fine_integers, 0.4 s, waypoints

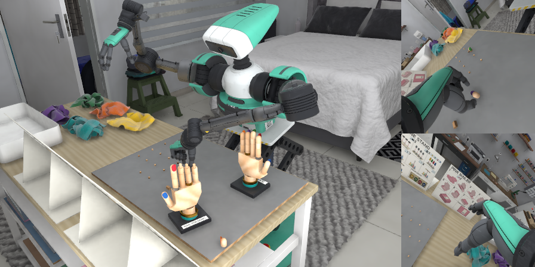R 461 -302 1193, 0 -1 -100, 100 0 0, 96, tips 15 -12 123, 21 106 124, 4 106 125, -13 107 122, -28 104 102. L 436 28 858, -1 -6 -100, 26 97 -6, 23, tips 15 -20 125, 15 -74 125, 6 -43 75, -10 -40 66, -22 -39 59. Base. Camera 1127 875 1512, -60 -67 -44, -72 69 -6
46114,-30160,119320,22189,22164,-83,9600,1493,-1203,12306,2112,10564,12424,394,10633,12532,-1255,10668,12163,-2815,10436,10223,43588,2791,85838,-4042,-31090,899,2324,1463,-2020,12456,1491,-7361,12546,649,-4327,7453,-970,-4020,6606,-2165,-3899,5917,0,0,0

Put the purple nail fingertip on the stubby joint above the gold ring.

46105,-30183,119326,22188,22164,-77,9600,1492,-1200,12307,2112,10562,12425,393,10631,12533,-1256,10666,12164,-2816,10434,10224,43483,2763,83480,-3926,-31198,1012,1032,1470,-2942,12455,1500,-6411,12552,645,-4329,7464,-973,-4026,6552,-2149,-3899,5921,-1,-2,-1
